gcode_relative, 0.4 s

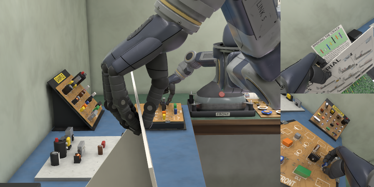R 479 -590 58, 11 3 -99, 97 22 11, 11, tips 15 34 124, 25 60 126, 6 60 125, -10 43 56, -22 42 51. L 170 715 377, -3 -10 -99, -97 -24 5, 0, tips 15 -39 124, 21 -51 125, 5 -50 124, -13 -48 122, -28 -50 109. Base. Camera 7 1209 531, 30 -93 -22, -95 -30 -3

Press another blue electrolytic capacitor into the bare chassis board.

T1 G91 G1 X-0.2 Y0.0 Z-0.3 A0.0 B0.0 C0.0 S20.4
T1 M100 (thumb) 0.0 -2.2 -0.1
T1 M100 (index) -1.0 1.5 -1.0
T1 M100 (middle) 0.0 1.5 -0.1
T1 M100 (ring) 0.3 -3.0 7.8
T1 M100 (little) 0.3 -2.2 7.3
